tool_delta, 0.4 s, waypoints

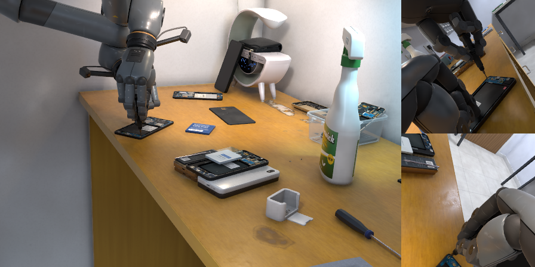R -114 316 1042, 1 100 1, -19 1 -98, 0, tips 21 41 122, 24 53 124, 6 56 124, -14 43 56. L -123 361 1130, 26 88 -39, -48 47 74, 0, tips 23 -44 81, 23 -40 120, 6 -44 75, -13 -40 67. Base. Camera 377, 1 32 95, 100 -4 0

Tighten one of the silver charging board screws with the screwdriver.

R501499497500500500500t497513494i500498499m500485491r500500500 L500504505499500500500t500500499i500504498m500500501r500500500 B500500500
